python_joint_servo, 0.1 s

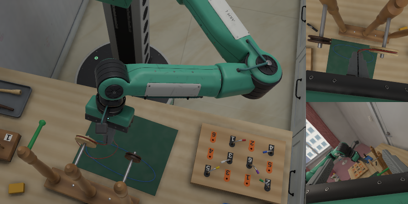R joints 55 20 -5 110 -87 80 8, 570 -122 586, 23 97 -9, 89 -25 -38, 110. L joints 81 51 -69 117 -109 94 60, 585 234 323, 37 -1 -93, -2 -100 0, 0. Torso joints 701. Camera 825 434 1189, -40 -13 -91, -31 95 0
right.servo_j([0.967, 0.358, -0.081, 1.918, -1.510, 1.398, 0.144])
right.gripper.move(0.110)
left.servo_j([1.406, 0.896, -1.205, 2.043, -1.896, 1.645, 1.054])
left.gripper.move(0.000)
torso.move(0.701)

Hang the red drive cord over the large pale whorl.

left.servo_j([1.404, 0.896, -1.206, 2.045, -1.900, 1.643, 1.056])
